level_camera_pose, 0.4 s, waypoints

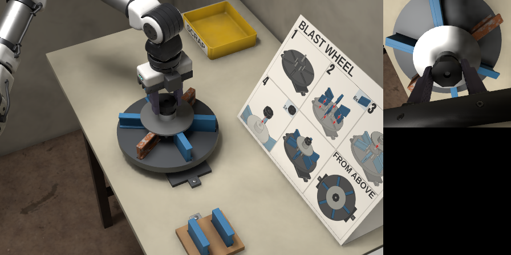R -58 906 913, 0 100 0, 87 0 50, 45. Base. Camera 1036, 0 73 68, 100 0 0
R485726478500600500587500550045 B500500500

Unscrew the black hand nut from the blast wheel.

R485726478500600500587500550060
